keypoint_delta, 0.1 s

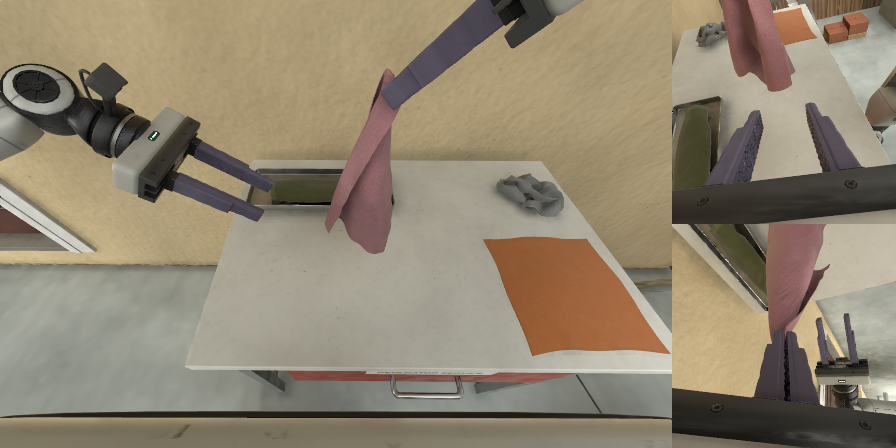R 67 130 283, -49 77 40, -58 5 -81, 2. L -121 295 284, 83 56 -7, -9 2 -100, 51. Base. Head 0 52. Camera 1331, 0 79 62, 100 0 0

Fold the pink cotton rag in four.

R500500507497500496503500504 L507501495507501521496501512 E500501
